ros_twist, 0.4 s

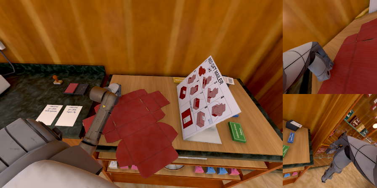R 562 -447 359, 21 -2 -98, 97 -8 21, 104, tips 9 -10 133, 25 112 135, 6 113 135, -11 113 131. L 555 511 24, 29 8 -95, -92 -25 -30, 0, tips 22 -47 87, 19 -49 134, 7 -47 80, -10 -43 71. Base. Head 33 45. Camera 122 43 658, 59 39 -71, 55 -83 0

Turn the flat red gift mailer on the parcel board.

right_twist: {linear: {x: 0.000, y: 0.000, z: 0.000}, angular: {x: 0.00, y: 0.00, z: 0.00}}
right_gripper: {position: 0.104}
right_thumb: {thumb_x: 0.000, thumb_y: 0.000, thumb_z: 0.000}
right_index: {index_x: 0.000, index_y: 0.000, index_z: 0.000}
right_middle: {middle_x: 0.000, middle_y: 0.000, middle_z: 0.000}
right_ring: {ring_x: 0.000, ring_y: 0.000, ring_z: 0.000}
left_twist: {linear: {x: -0.130, y: -0.004, z: -0.001}, angular: {x: 0.01, y: 0.01, z: -0.15}}
left_gripper: {position: 0.000}
left_thumb: {thumb_x: 0.000, thumb_y: 0.000, thumb_z: 0.000}
left_index: {index_x: 0.000, index_y: 0.000, index_z: 0.000}
left_middle: {middle_x: 0.000, middle_y: 0.000, middle_z: 0.000}
left_ring: {ring_x: 0.000, ring_y: 0.000, ring_z: 0.000}
cmd_vel: {linear: {x: 0.000, y: 0.000}, angular: {z: 0.000}}
head: {pan: 0.00, tilt: 0.00}
